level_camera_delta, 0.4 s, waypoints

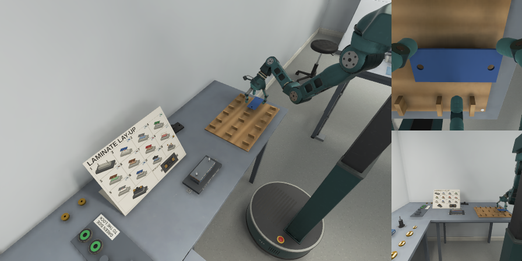R 373 881 1133, 0 100 -1, 92 0 39, 103, tips 0 -60 152, 52 30 153, -52 30 153. Base. Camera 934, -1 72 69, 100 1 0

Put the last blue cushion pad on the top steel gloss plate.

R498503500501500500496t500503500i497498500m503498500 B500500500
